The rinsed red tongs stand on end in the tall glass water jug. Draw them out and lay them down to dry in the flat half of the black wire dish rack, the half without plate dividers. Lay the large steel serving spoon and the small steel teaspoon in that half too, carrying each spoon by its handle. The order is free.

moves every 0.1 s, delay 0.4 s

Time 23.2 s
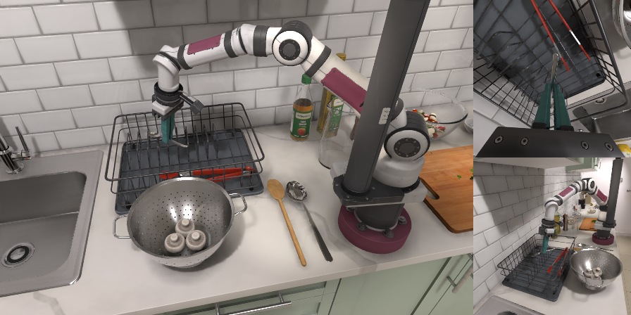C539 R447637439481597515452504412005

R493538499
R497529501
R498521501
R499516501
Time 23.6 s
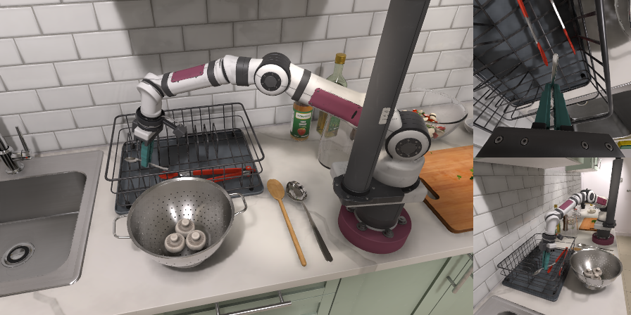C539 R433651430474596509467500406005

R500509500
hold
R500500500500499500500
hold
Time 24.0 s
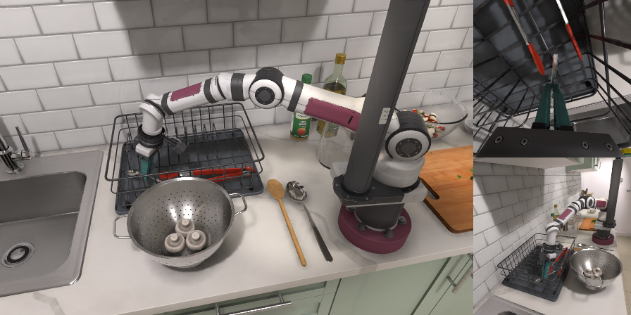C539 R432662430473596510467500406005

R500500500500500500500
hold
hold
R500500500500500500512
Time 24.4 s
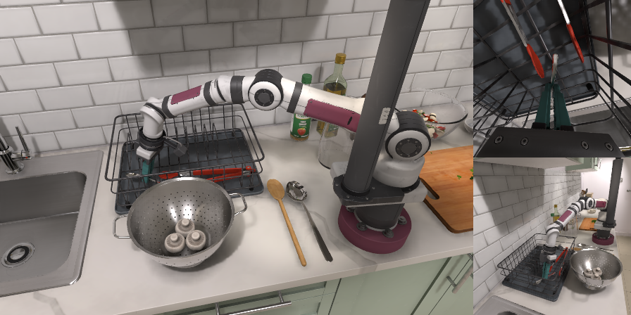C539 R432663430473596509468500405005

hold
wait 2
R501499500
R502491500
R503480500
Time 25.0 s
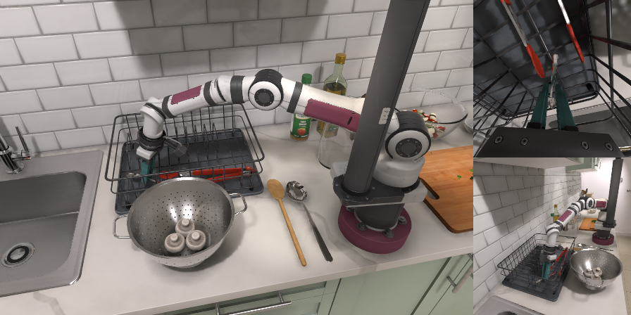C539 R432663430472596510468500405017

R506469499
R511461497499501499500
R524460495496505496500
R538464493492509493500
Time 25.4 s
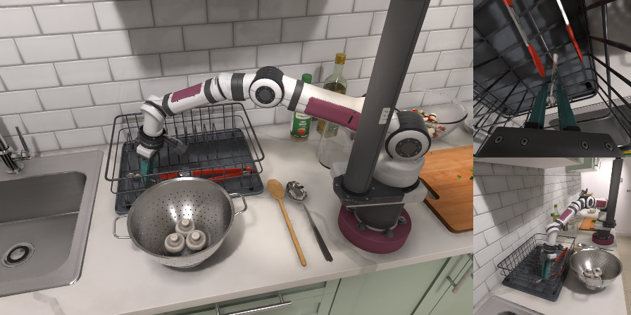C539 R432661430472596510468500405017

R548470492490512490500
R553476491490513489518
R555480489489514489500
R556483488489514489500
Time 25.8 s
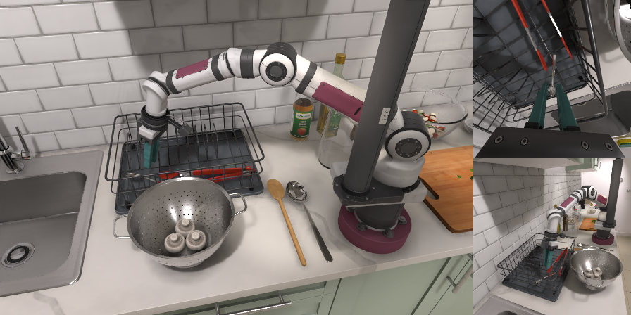C539 R439646428475597507463498407017

R557487487489514489500
R557490486490514489500
R557492485490514489500
R557495484490514489500
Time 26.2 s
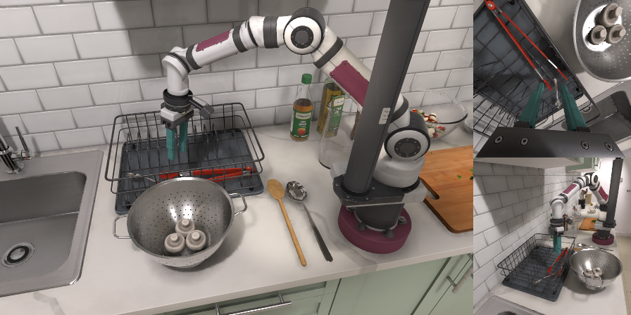C539 R461636424488599496446490416035

R557500484490513489500
R557505483491513489500
R556510484491513490500
R555514484491513490500
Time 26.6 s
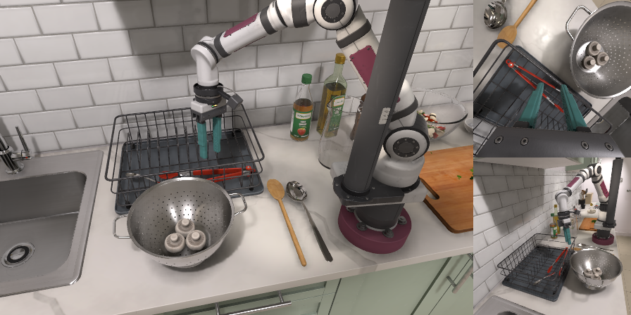C539 R484631418499599484429488431035

R553518484492513490500
R552520485492513491500
R551523486492513491500
R550526486492512492500
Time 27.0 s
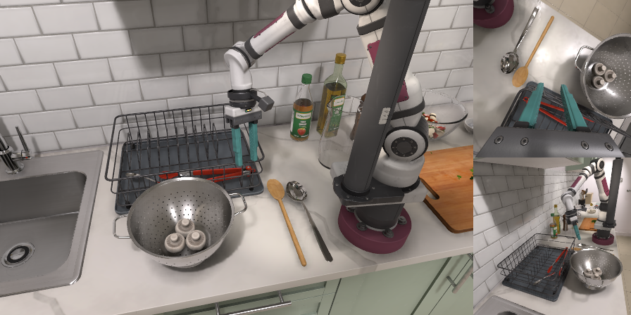C539 R507634411507595470416489447035

R547530487493511492500
R542533489494510493500
R532534491495508494500
R520533492497505496500
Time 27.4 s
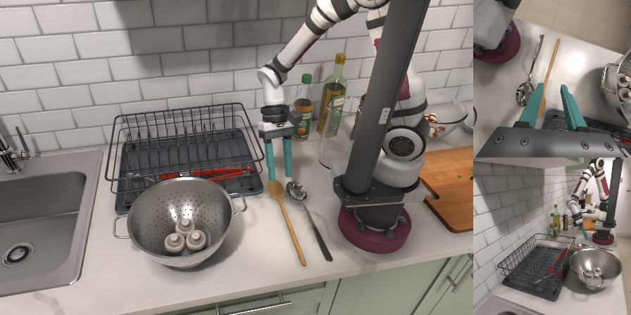C539 R528643405510590458407494464035

R510526493
R503518495
R500509498
hold
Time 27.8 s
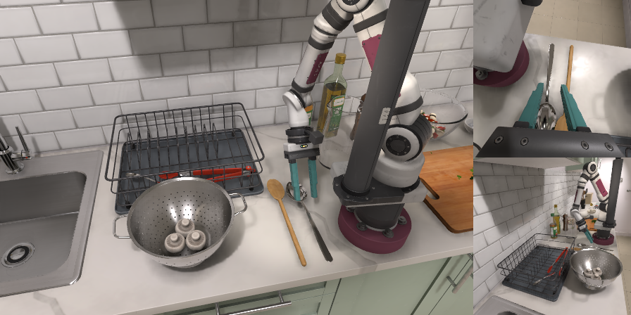C539 R543657401511585448403499477035

hold
hold
R501508498500499500500
R502516496
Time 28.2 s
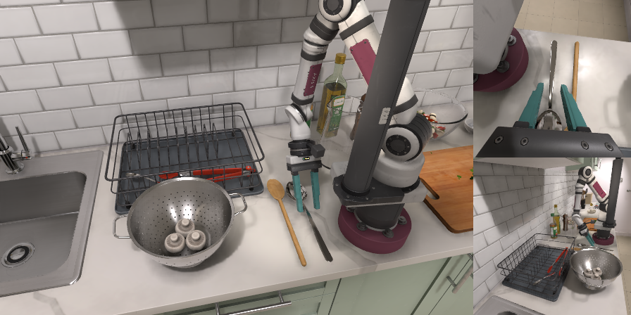C539 R545663399512585448402500478035

R502517496
R501513497500500501500
R500507498
hold
hold
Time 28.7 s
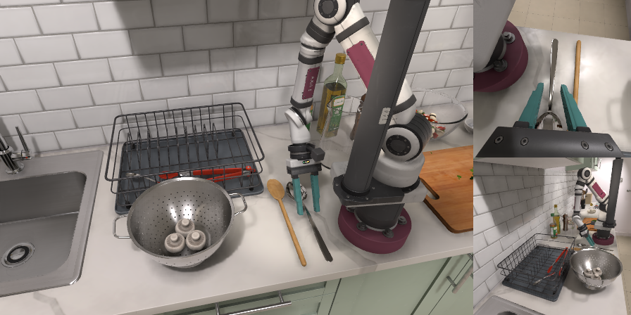C539 R545666398513585448403500477035

R500500500500500500465
hold
hold
hold
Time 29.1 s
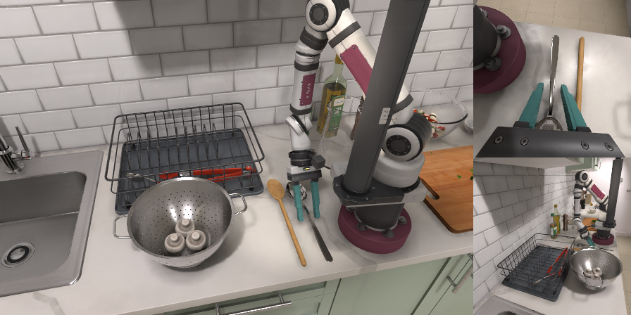C539 R545670397512585448403500477035

hold
hold
hold
hold
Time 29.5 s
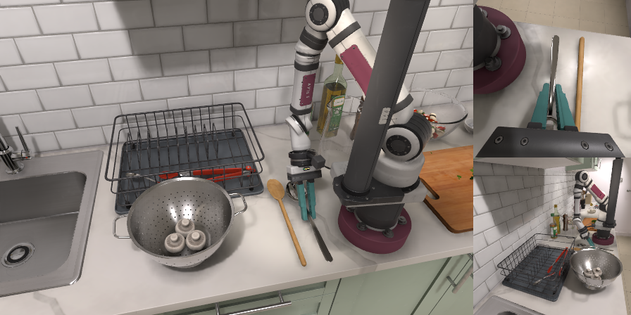C539 R545670397512585448403500477010

R500490500
R499480500501501499500
R492472499501503499500
R483466498502505499500
R476462499502510499500
R472461501502516499500
R473464507502519500500
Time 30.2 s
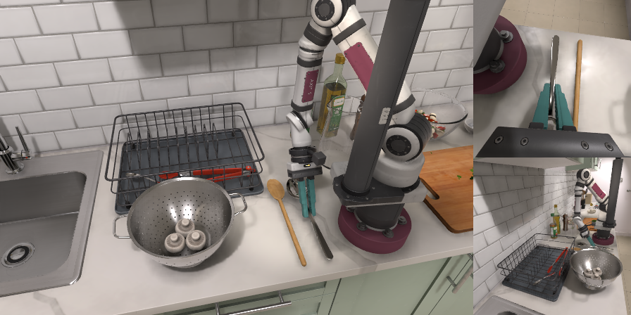C539 R545666397512585449403500478009

R476468512501519501500
R479471515500519501500
R480473517500519501500
R478476518500519501500
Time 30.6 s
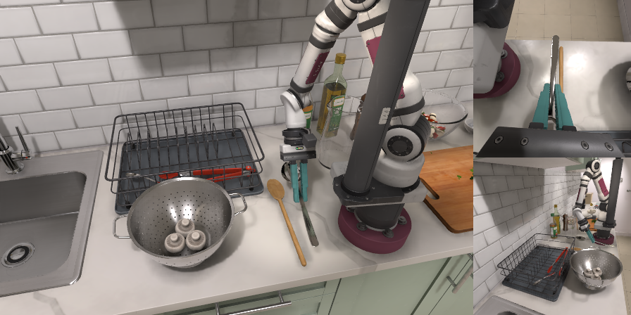C539 R537651397506587451400502491009

R475479518500520501500
R472482518501520501500
R470485517501519501500
R468488516501519501500
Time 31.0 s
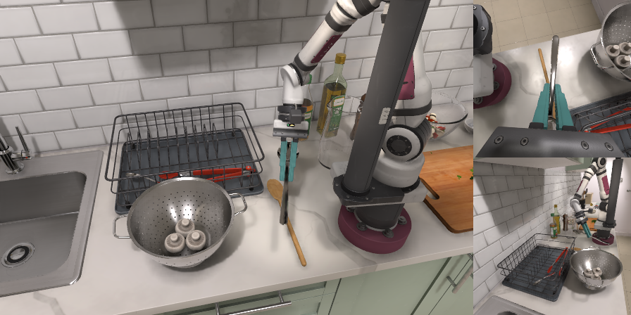C539 R527638403492588453402501519009

R467490516500519502500
R466492516501519502500
R465494516501519502500
R464497516501519502500
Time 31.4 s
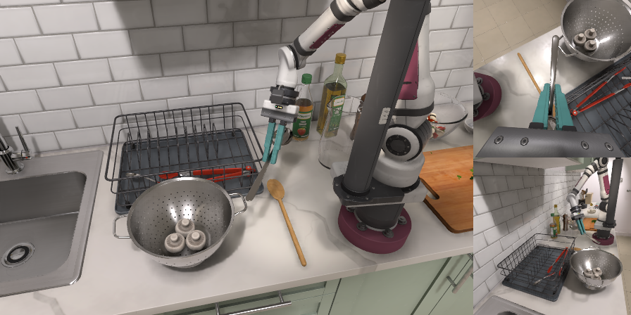C539 R516631410479588457411501545009

R464499516501520503500
R464501516501520503500
R465504518501519503500
R466510520500519502500
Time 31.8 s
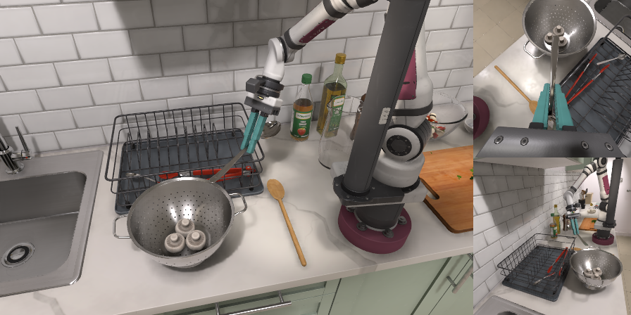C539 R502627417467588465426499568009

R468515522500520502500
R472523527499520502500
R478531531499519502500
R486539532499517502500
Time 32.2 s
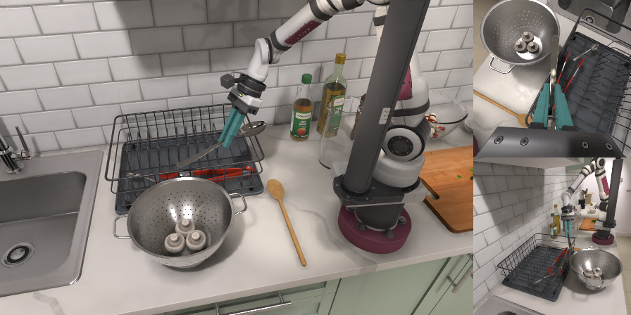C539 R487628424457587476448497585009

R493543530499514501500
R496544519499509500500
R495541507
R496532501
